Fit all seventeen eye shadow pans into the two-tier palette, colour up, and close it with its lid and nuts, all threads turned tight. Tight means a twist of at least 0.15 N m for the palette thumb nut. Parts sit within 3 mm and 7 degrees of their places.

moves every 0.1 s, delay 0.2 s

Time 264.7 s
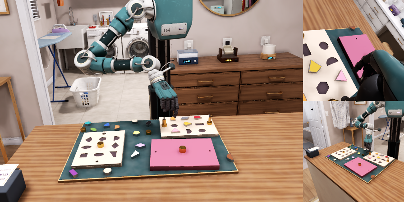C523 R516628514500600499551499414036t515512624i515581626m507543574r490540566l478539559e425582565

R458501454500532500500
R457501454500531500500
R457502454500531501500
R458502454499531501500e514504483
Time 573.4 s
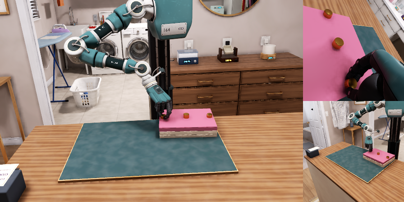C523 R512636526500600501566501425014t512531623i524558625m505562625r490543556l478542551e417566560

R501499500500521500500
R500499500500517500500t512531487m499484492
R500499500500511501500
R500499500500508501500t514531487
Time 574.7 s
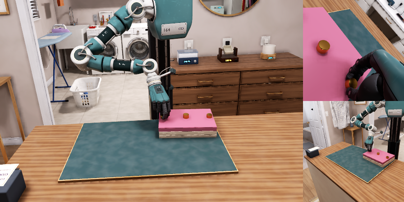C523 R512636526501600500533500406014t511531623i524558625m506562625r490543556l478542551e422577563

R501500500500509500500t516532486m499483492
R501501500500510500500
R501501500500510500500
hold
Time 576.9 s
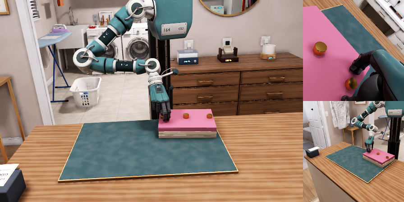C523 R512636526501600500523500403058t514511624i524583625m506583625r490541561l478540556e424580564

Rr500500502
Rr500500502
Rr500500502l501500501
hold
Rr500500501
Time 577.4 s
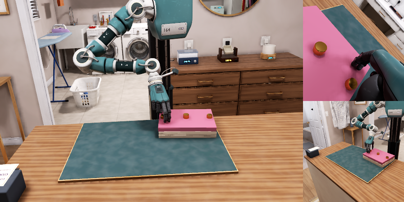C523 R512636526501600500523500403080t514499624i524594625m506594625r490541565l478540558e424580564

R501500500l500499501
R501498500r500499501
R501496500
R501490501
R501483501
R501474500
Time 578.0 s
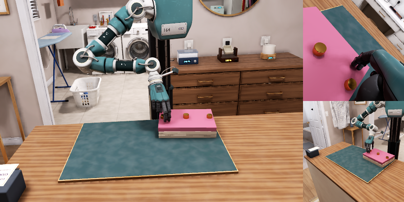C523 R512634526501600500523500403080t514499624i524594625m506594625r490540566l478539560e424580564

R501467500
R501463500
R501465500
R501474499e500490487
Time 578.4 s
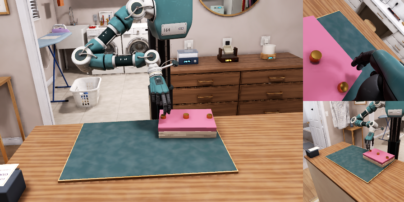C523 R512624526501600500523499403080t514499624i524594625m506594625r490540566l478539560e423578562

R502488499
hold
hold
hold
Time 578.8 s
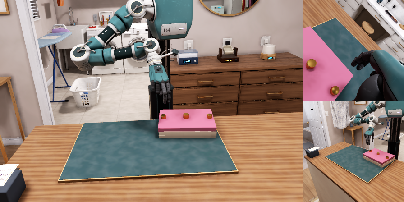C523 R512613526501600500523499403080t514499624i524594625m506594625r490540566l478539560e424575558

hold
hold
R500502500
hold
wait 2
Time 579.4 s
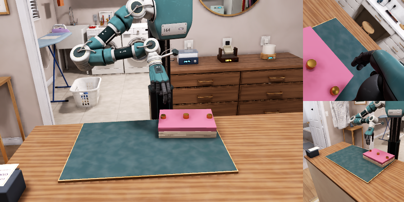C523 R512613525500600500523500403080t514499624i524594625m506594625r490540566l478539560e424575558

R501504501500499500500
R501506502
R501506502500499500500
hold
hold
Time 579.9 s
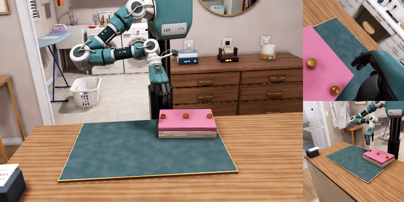C523 R512614526501600500524500403080t514499624i524594625m506594625r490540566l478539560e423575558

hold
R502495500
R502493499
hold
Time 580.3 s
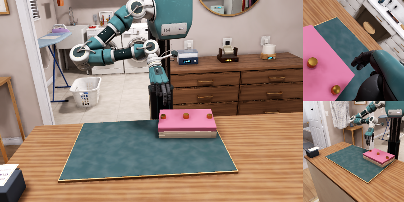C523 R512615526501600500524500403080t514499624i524594625m506594625r490540566l478539560e423575559

hold
hold
hold
hold
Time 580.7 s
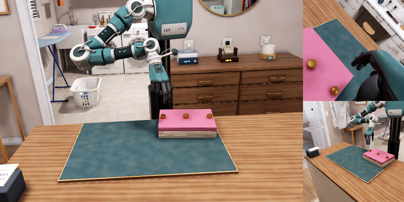C523 R512613526501600500524500403080t514499624i524594625m506594625r490540566l478539560e423574558

hold
hold
hold
hold
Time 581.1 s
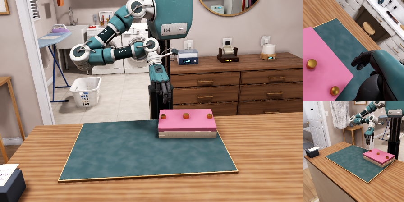C523 R512613526501600500524500403080t514499624i524594625m506594625r490540566l478539560e423574558

hold
hold
hold
hold
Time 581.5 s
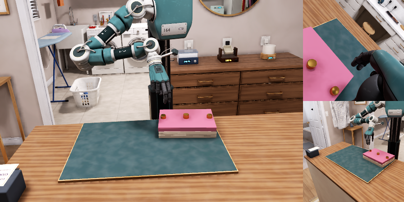C523 R512613526501600500524500403080t514499624i524594625m506594625r490540566l478539560e423574558

done
